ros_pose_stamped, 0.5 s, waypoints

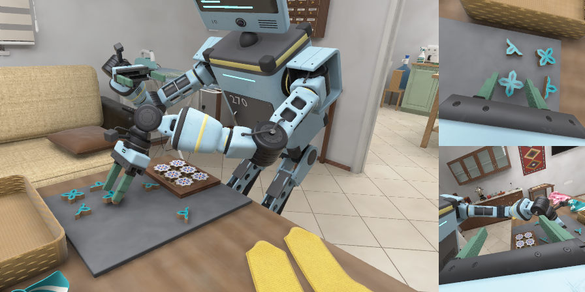R 506 -79 282, -8 99 -7, 100 7 -6, 110. L 720 133 45, 52 -1 -85, -3 -100 -1, 56. Base. Camera 975 820 442, -62 -70 -35, -76 65 6
right_pose: {position: {x: 0.5064, y: -0.0789, z: 0.2825}, orientation: {x: -0.513, y: -0.521, z: -0.448, w: 0.515}}
right_gripper: {position: 0.1100}
left_pose: {position: {x: 0.7200, y: 0.1329, z: 0.0451}, orientation: {x: 0.962, y: -0.017, z: 0.272, w: 0.000}}
left_gripper: {position: 0.0555}
base: {forward: 0.0000, left: 0.0000, turn_left: 0.000}

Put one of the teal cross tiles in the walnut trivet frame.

right_pose: {position: {x: 0.5062, y: -0.0789, z: 0.2826}, orientation: {x: -0.513, y: -0.521, z: -0.448, w: 0.514}}
left_pose: {position: {x: 0.6375, y: 0.1364, z: 0.0728}, orientation: {x: 0.962, y: -0.003, z: 0.273, w: -0.001}}
left_gripper: {position: 0.0526}
